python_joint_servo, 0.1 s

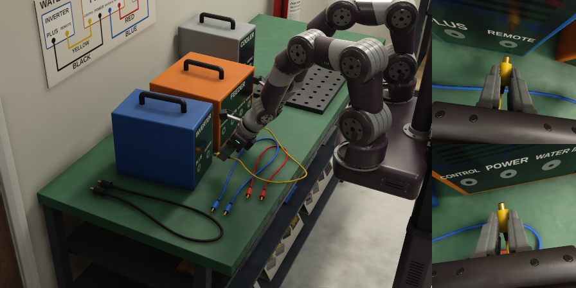R joints -17 8 73 79 39 -15 157, 482 -95 972, 55 0 -84, -1 -100 -1, 16. L joints -18 12 74 72 59 -15 144, 492 100 958, 53 6 -84, 12 -99 0, 16. Torso joints 829. Base. Camera -159 1493 2019, 37 -75 -55, -89 -45 2
right.servo_j([-0.304, 0.140, 1.273, 1.372, 0.682, -0.260, 2.746])
right.gripper.move(0.016)
left.servo_j([-0.318, 0.210, 1.286, 1.261, 1.023, -0.267, 2.507])
left.gripper.move(0.016)
torso.move(0.829)
base.move(0.000, 0.000, 0.000)

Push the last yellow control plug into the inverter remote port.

right.servo_j([-0.303, 0.141, 1.270, 1.372, 0.683, -0.259, 2.744])
right.gripper.move(0.000)
left.servo_j([-0.312, 0.222, 1.285, 1.245, 1.018, -0.263, 2.508])
left.gripper.move(0.000)
